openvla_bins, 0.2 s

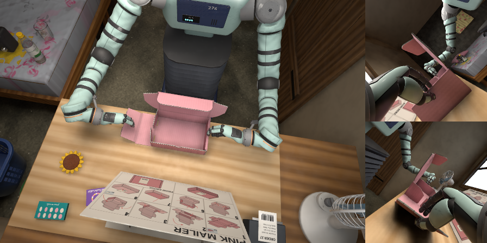R -204 6 852, 44 29 85, 89 3 -46, 12, tips 13 18 104, 17 42 105, 3 44 105. L 112 46 827, -71 18 68, 68 39 62, 13, tips 13 -27 105, 18 -52 105, 3 -52 105. Base. Camera 1600, 5 -39 -92

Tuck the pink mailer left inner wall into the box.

127 127 128 131 130 127 24 128 125 129 128 129 129 128 127 128 128 128 128 128 128 128 31 128 128 128 128 128 128 128 128 128 128 128 128
